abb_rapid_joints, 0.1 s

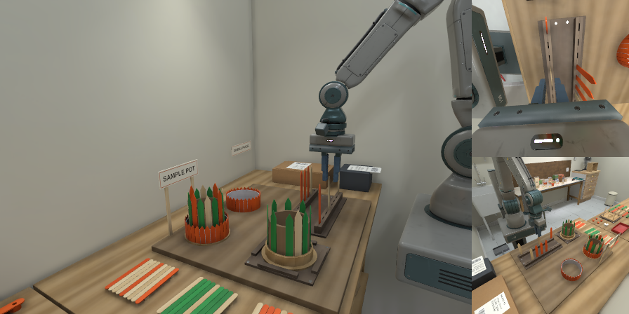R joints 8 3 21 138 -2 39 -82, 362 67 137, 1 0 -100, 99 12 1, 18. Torso joints 480. Camera 110 801 363, 61 -76 -21, -78 -62 -4
MoveAbsJ [7.8,3.1,21.1,137.9,-2.2,39.0,-82.1], vmax, fine, tool0;
g_MoveTo 17.9;
Set_torso [479.9];

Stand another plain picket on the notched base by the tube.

MoveAbsJ [7.6,3.6,21.1,138.2,-2.8,38.1,-81.3], vmax, fine, tool0;
